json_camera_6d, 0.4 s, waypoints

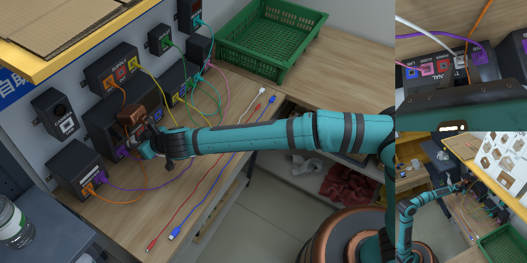R -204 37 1054, -67 2 74, -56 64 -53, 30. Camera 906, 0 -63 -78
{"arm": {"position": [-0.204, 0.037, 1.054], "rotation": [0.480, 0.770, 0.420, -0.563, 0.638, -0.526], "gripper": 0.030}}

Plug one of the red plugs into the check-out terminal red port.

{"arm": {"position": [-0.086, 0.076, 0.943], "rotation": [0.628, 0.544, 0.557, -0.131, 0.779, -0.613], "gripper": 0.025}}
